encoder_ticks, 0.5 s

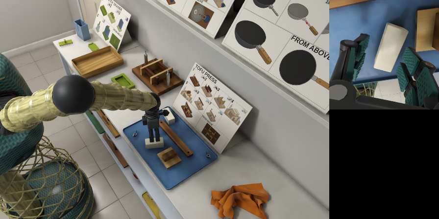R joints 159 47 -9 118 -63 -44 -126, 575 -517 86, 1 -2 -100, -54 -84 1, 58. Torso joints 604. Base. Camera 68 -1203 1187, 44 52 -73, 76 -65 -1
3854,2580,1945,3390,1335,1542,619,58,604,0,0,2048

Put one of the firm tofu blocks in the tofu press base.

3867,2604,1932,3382,1345,1523,605,58,604,0,0,2048
